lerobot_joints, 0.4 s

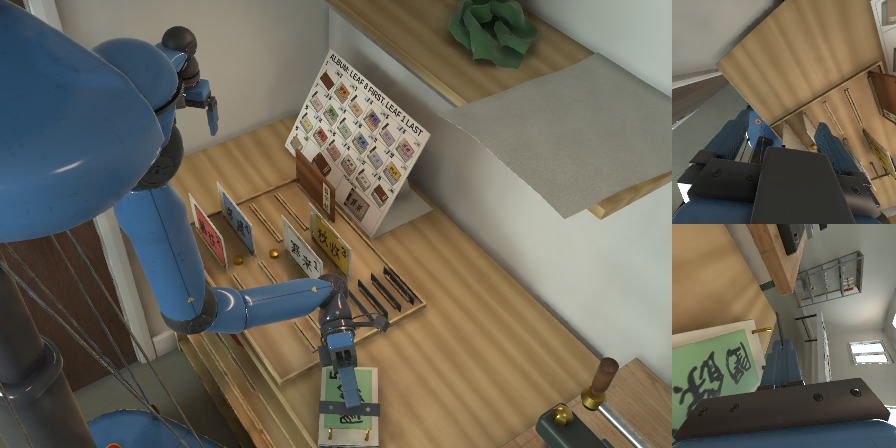R joints 32 -3 73 -66 -101 -148, 176 -509 895, -74 -60 -31, -32 -10 94, 1. L joints -10 30 80 0 -110 25, 596 125 1026, 0 0 -100, 26 -96 0, 94. Torso joints 806. Base. Camera -505 -810 2136, 62 31 -72, 46 -89 1
{"right_j1.pos": 31.5, "right_j2.pos": -2.9, "right_j3.pos": 73.2, "right_j4.pos": -66.0, "right_j5.pos": -101.0, "right_j6.pos": -147.9, "right_grip.pos": 1, "left_j1.pos": -9.9, "left_j2.pos": 29.8, "left_j3.pos": 80.4, "left_j4.pos": 0.1, "left_j5.pos": -110.0, "left_j6.pos": 25.2, "left_grip.pos": 100, "t1.pos": 806.4, "forward.pos": 0.0, "left.pos": 0.0, "turn_left.pos": 0.0}

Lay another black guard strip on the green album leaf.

{"right_j1.pos": 31.7, "right_j2.pos": -1.6, "right_j3.pos": 66.0, "right_j4.pos": -68.3, "right_j5.pos": -98.4, "right_j6.pos": -145.7, "right_grip.pos": 0, "left_j1.pos": -9.9, "left_j2.pos": 29.8, "left_j3.pos": 80.5, "left_j4.pos": 0.1, "left_j5.pos": -110.0, "left_j6.pos": 25.2, "left_grip.pos": 100, "t1.pos": 806.5, "forward.pos": 0.0, "left.pos": 0.0, "turn_left.pos": 0.0}
